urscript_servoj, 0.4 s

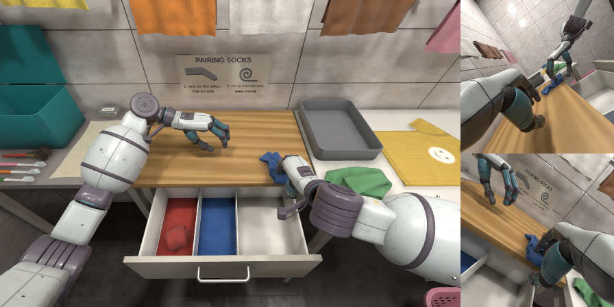R joints 60 61 -66 138 0 -71 76, 582 -174 862, 33 2 -94, 94 7 33, 53, tips 21 21 153, 30 95 155, 6 95 155. L joints 57 24 -22 91 94 -80 -61, 707 47 900, 0 -50 -86, 0 86 -50, 36, tips 21 -30 153, 30 -86 154, 6 -86 154. Torso joints 455. Base. Head 0 48. Camera 207 0 1410, 67 0 -74, 0 -100 0
servoj([1.0536, 1.0688, -1.1518, 2.4000, 0.0048, -1.2343, 1.3331]) # right
rq_move(141) # right
set_thumb([0.021, 0.021, 0.153]) # right
set_index([0.030, 0.095, 0.155]) # right
set_middle([0.006, 0.095, 0.155]) # right
servoj([1.0024, 0.4210, -0.3794, 1.5823, 1.6427, -1.3933, -1.0715]) # left
rq_move(178) # left
set_thumb([0.021, -0.030, 0.153]) # left
set_index([0.030, -0.086, 0.154]) # left
set_middle([0.006, -0.086, 0.154]) # left
set_torso([0.455])
set_base([0.000, 0.000, 0.0000])
set_head([-0.0003, 0.8365])

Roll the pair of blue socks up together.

servoj([0.9103, 1.0751, -1.1681, 2.3960, -0.3771, -1.1725, 1.4738]) # right
rq_move(143) # right
set_index([0.030, 0.094, 0.155]) # right
set_middle([0.006, 0.094, 0.154]) # right
servoj([1.0030, 0.4207, -0.3799, 1.5814, 1.6423, -1.3935, -1.0713]) # left
set_thumb([0.021, -0.029, 0.153]) # left
set_middle([0.006, -0.086, 0.155]) # left
set_base([0.000, 0.000, -0.0002])
set_head([-0.0003, 0.8347])
